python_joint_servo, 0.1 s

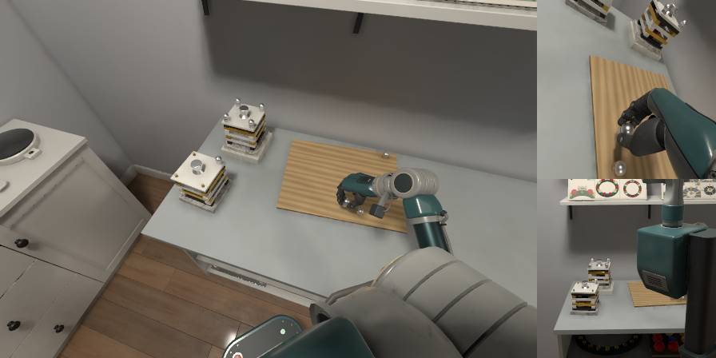R joints -25 26 42 117 59 -79 -36, 322 -406 73, -1 0 -100, 96 28 -1, 10, tips 13 35 125, 22 60 127, 2 61 127, -10 40 66, -21 39 60. Torso joints 760. Base. Head -26 54. Camera 116 -38 673, 53 -26 -81, -44 -90 0
arm.servo_j([-0.443, 0.451, 0.732, 2.041, 1.034, -1.379, -0.628])
arm.gripper.move(0.010)
arm.move_thumb(0.013, 0.035, 0.125)
arm.move_index(0.022, 0.060, 0.127)
arm.move_middle(0.002, 0.061, 0.127)
arm.move_ring(-0.010, 0.040, 0.066)
arm.move_little(-0.021, 0.039, 0.060)
torso.move(0.760)
base.move(0.000, 0.000, 0.000)
head.move(-0.459, 0.936)

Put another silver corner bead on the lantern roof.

arm.servo_j([-0.378, 0.478, 0.628, 2.136, 0.980, -1.429, -0.500])
arm.gripper.move(0.000)
arm.move_thumb(0.013, 0.055, 0.118)
arm.move_index(0.021, 0.051, 0.124)
arm.move_middle(0.003, 0.049, 0.123)
arm.move_ring(-0.010, 0.041, 0.067)
